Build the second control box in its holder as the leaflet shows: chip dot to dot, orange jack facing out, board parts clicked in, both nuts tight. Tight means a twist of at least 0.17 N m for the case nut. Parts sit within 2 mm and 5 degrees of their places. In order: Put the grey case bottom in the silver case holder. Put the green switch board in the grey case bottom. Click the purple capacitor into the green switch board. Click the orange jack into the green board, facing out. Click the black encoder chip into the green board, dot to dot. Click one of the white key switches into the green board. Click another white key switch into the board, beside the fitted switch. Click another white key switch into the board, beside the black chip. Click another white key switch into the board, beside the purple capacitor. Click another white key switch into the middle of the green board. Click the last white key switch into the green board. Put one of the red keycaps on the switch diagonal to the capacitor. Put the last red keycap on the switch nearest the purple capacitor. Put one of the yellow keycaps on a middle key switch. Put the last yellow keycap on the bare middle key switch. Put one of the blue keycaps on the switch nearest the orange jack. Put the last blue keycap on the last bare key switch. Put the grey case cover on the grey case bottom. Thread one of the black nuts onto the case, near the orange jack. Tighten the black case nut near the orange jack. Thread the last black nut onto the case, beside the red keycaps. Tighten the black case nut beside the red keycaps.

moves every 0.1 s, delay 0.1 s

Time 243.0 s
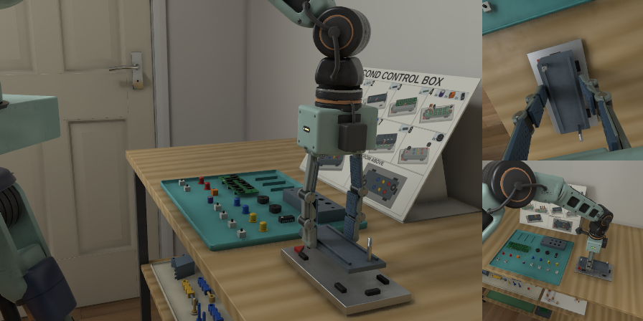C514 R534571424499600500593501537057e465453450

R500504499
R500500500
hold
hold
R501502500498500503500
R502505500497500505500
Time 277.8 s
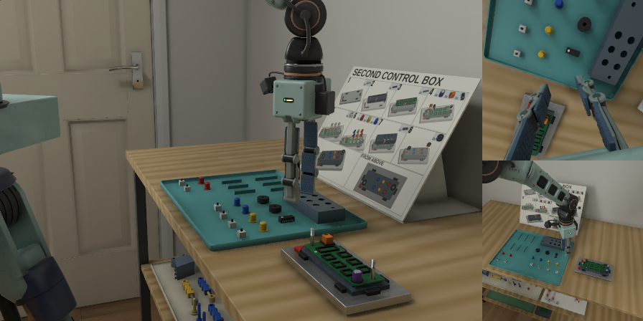C514 R525564459500600500558500581046e456439463

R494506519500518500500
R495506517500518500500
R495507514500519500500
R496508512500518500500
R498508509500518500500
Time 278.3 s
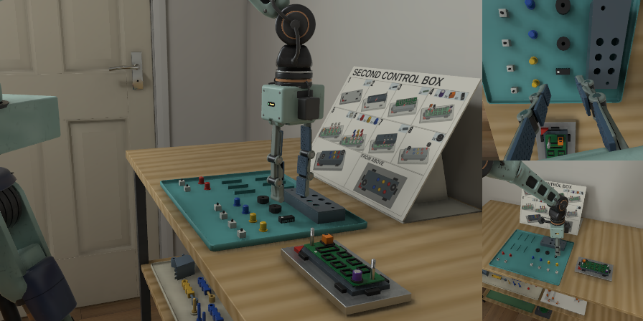C514 R522568468500600500583500556046e456439471

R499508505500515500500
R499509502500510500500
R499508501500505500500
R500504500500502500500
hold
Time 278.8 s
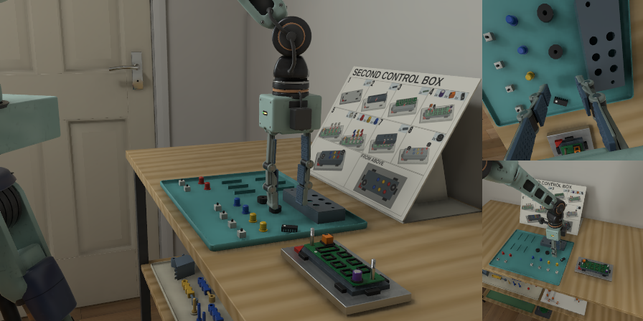C514 R521572470500600500593500538046e456442475

hold
hold
R500497498500507500486
R500494495500514500500
R500493490500517500500
R500495486500517500500
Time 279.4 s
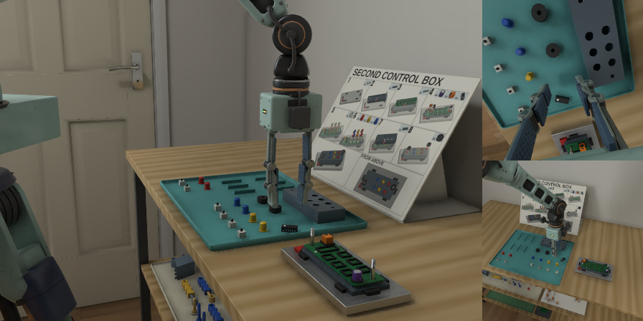C514 R521571469500600500596500527040e456442475

R501497483500518500500
R501500484500519500500
R500503487500517500500
R500504491500515500500e502505503
R500506495500510500500e502505504
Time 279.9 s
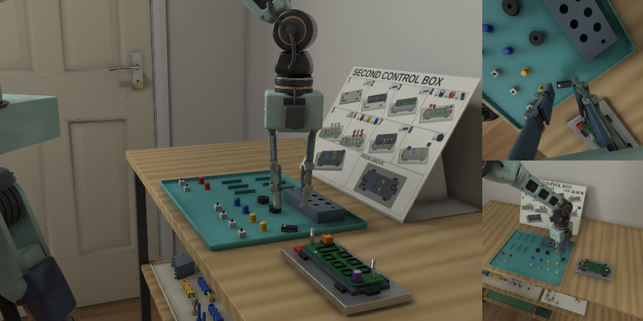C514 R522570461500600500600500494032e457442474

R500507499500505500500
R500504500500502500500
R500501500
hold
hold
R500506500
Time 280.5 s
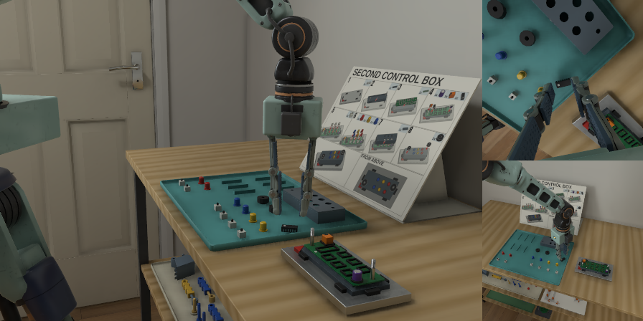C514 R522572460500600500599500484032e457444475

R500512500
R500513500
R500511500
R500508501
R500505500
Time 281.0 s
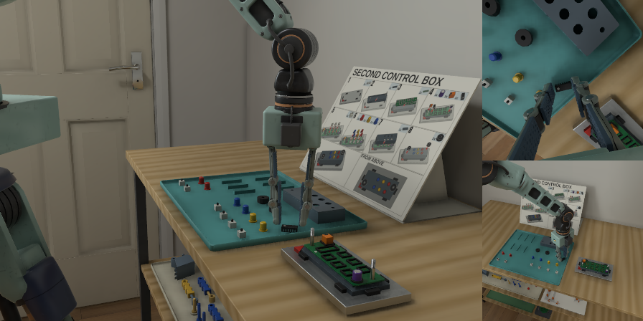C514 R522577460500600500599500484032e459447475

R499503498
R498502497
hold
hold
R500500500500500500468
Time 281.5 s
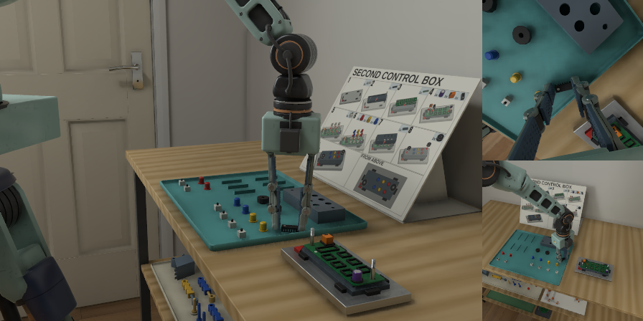C514 R521579459500600500599500484032e460447475

hold
hold
hold
hold
hold
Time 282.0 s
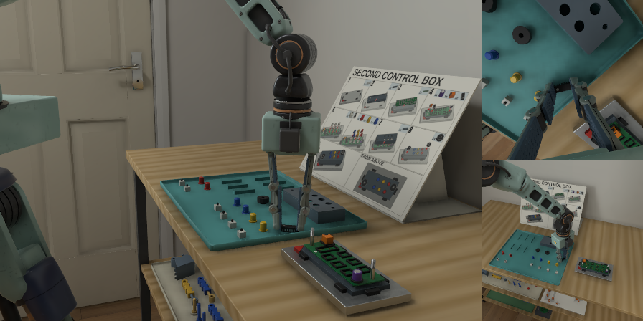C514 R521579459500600500599500484027e460447475

R500499499
R500493497500497500500
R502485493500493500500
R506478484500489500500
R509476473500486500500
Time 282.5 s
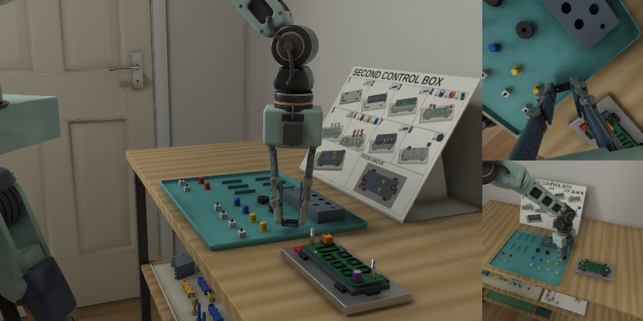C514 R522574457500600500600500491027e459445473

R513476462500485500500
R515478456500485500500
R515482455500485501500
R513488460500485500500
R511496468500485500500
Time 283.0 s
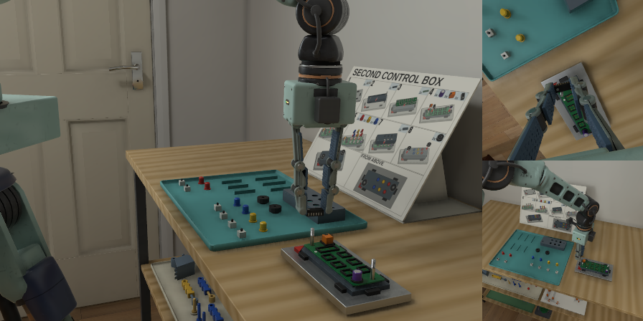C514 R530563436499600500598501519027e460444460

R508503476499487500500
R505508487499491499500
R502508495500495499500
R500505499500498500500
hold
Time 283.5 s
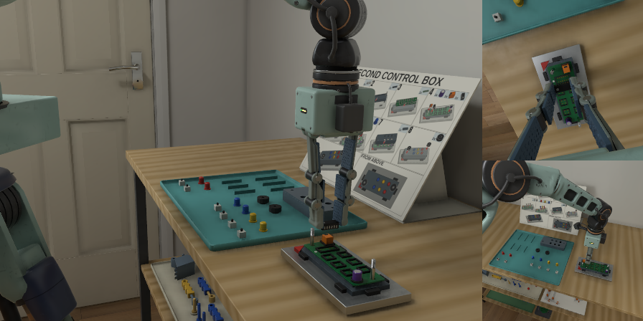C514 R533565427500600500593500536027e463448452

R500500501
hold
hold
hold
R500507500
R500514501
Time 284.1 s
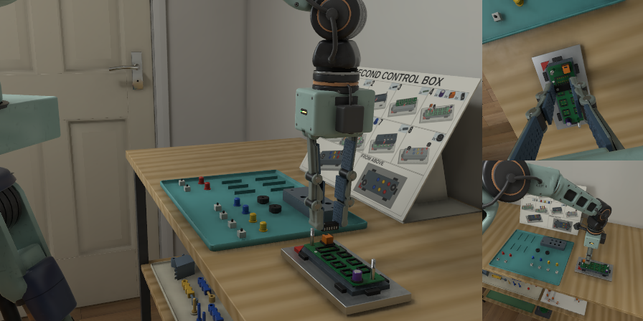C514 R533565427499600500593501537027e463448452

R500515501
R500513500
R500509500
R500507500
R500504500
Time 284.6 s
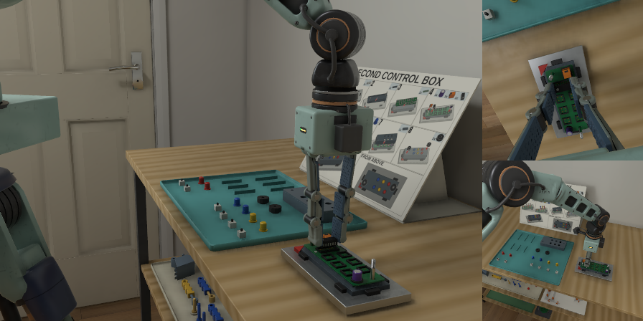C514 R533572428499600500593501537027e465452452

R500504500
R500504500
R500505500
R500507500
R500509500
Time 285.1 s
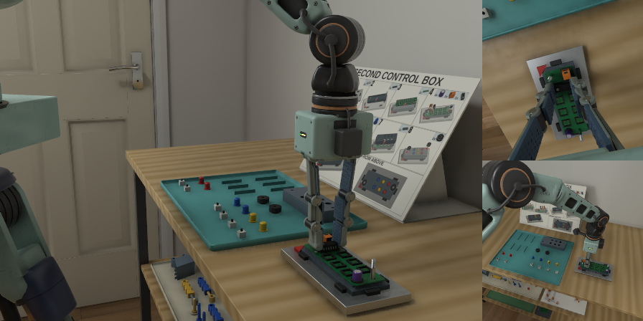C514 R533573428500600500593500537027e465453452

R500510500
hold
R500510500500500500500
hold
hold
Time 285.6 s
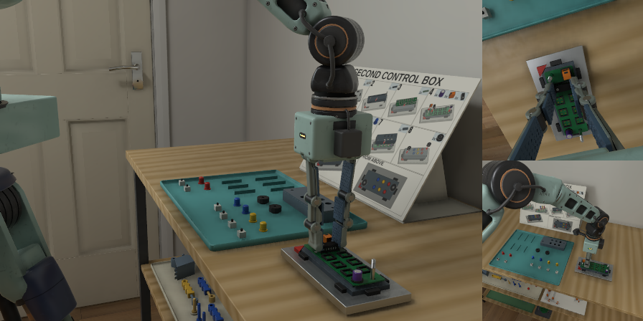C514 R533573428500600500593500537027e465453451

R500505500
R500501500500500500510
R500500500500500500507
hold
hold
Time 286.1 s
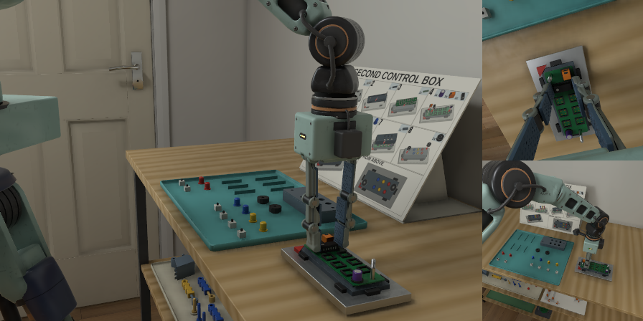C514 R533573428500600500593500537034e465452452

R500499500
R500492500
R499485501500500500496
R493478506
R485477512
R474483521
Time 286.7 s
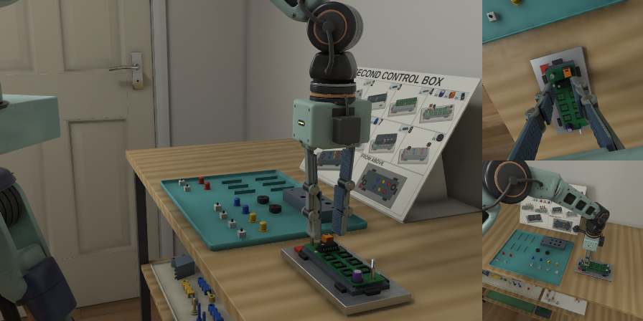C514 R532567429500600500593500536030e463448453

R465492528
R461499532500501501500
R461503532
R463507529
R468510525
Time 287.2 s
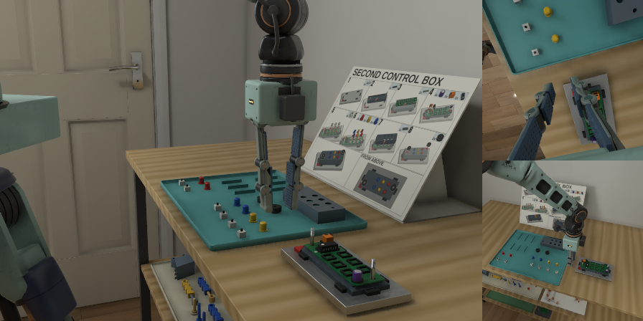C514 R513563443500600500593500536030e451433461

R475513520
R482515515
R490515508
R495512503
R499506500500501500500
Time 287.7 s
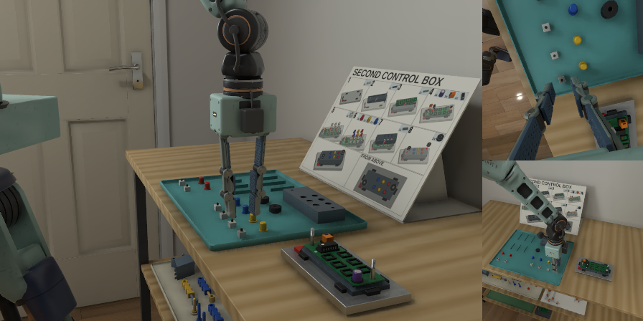C514 R501570452500600500593500536030e449430466

R500502500
hold
hold
R500507500500499500500
R500513501
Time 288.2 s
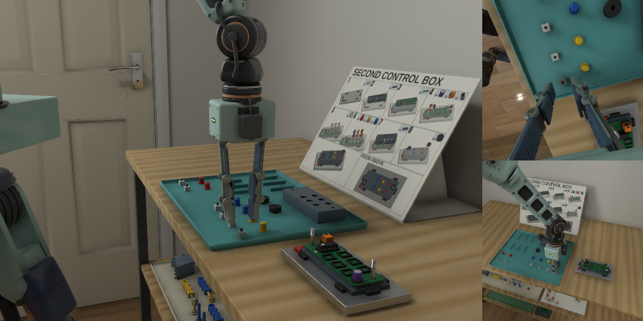C514 R500572452500600500594500535030e449431466

R501514501500499500500
R501511500
R500508499
R500505500
R500502500
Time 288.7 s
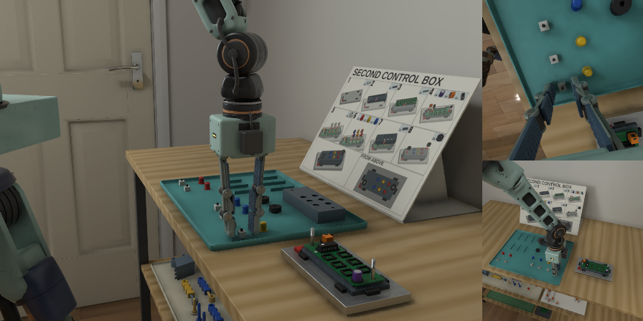C514 R501578452500600500593500536030e453435465

hold
hold
R500500500500500500470
hold
hold
hold
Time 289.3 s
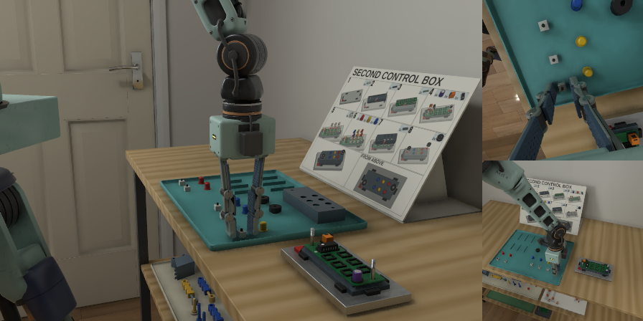C514 R501579452500600500593500536021e453435465

hold
hold
R500499500
R501492498
R504485495
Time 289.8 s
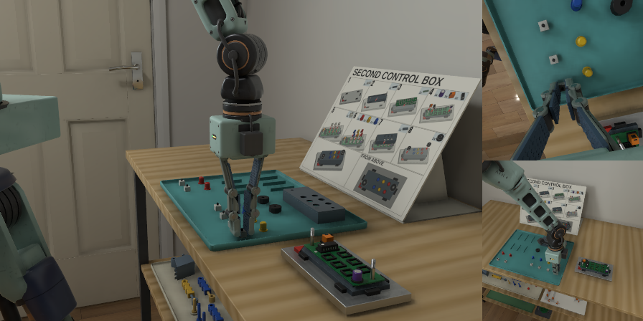C514 R501578452500600500593500536011e453435465

R512480487
R521479479
R529480471
R532482466
R535484462
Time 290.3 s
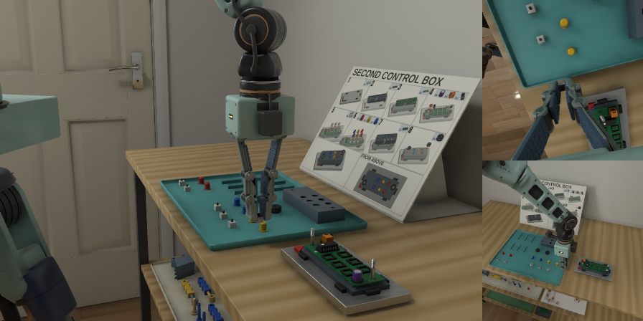C514 R509568444500600500593500536011e452433461

R536487463
R536490463
R537492462
R535495463
R532498467
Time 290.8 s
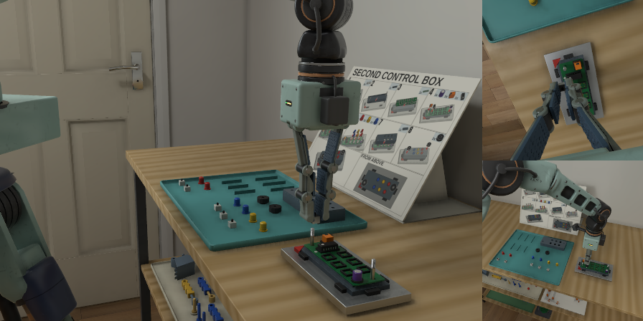C514 R529561424499600500593501536011e460444450

R527502473
R522506479500499499500
R513510487
R506511494
hold
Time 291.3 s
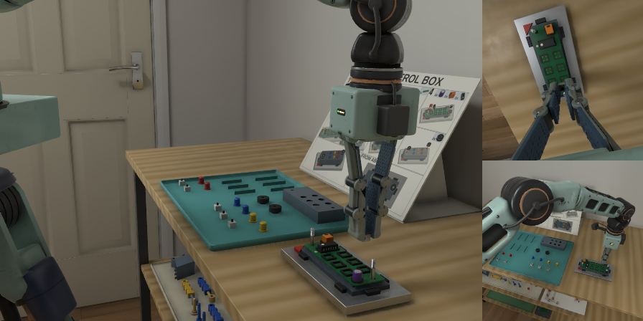C514 R543563411499600500593501537011e467460441

R500502500
hold
R500500500
R500501500
R500507500
